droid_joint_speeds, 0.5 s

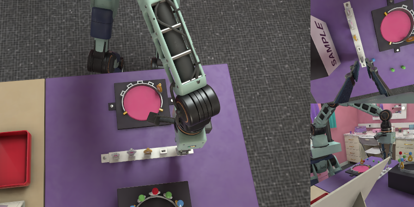R joints -5 52 26 69 -22 64 -71, 615 209 69, 0 0 -100, -97 -23 -1, 24. Torso joints 301. Camera 866 126 947, -38 0 -93, -11 99 4

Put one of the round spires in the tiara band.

[-0.01, 0.06, -0.02, 0.03, -0.02, -0.09, 0.01, 0.83, 0.000]
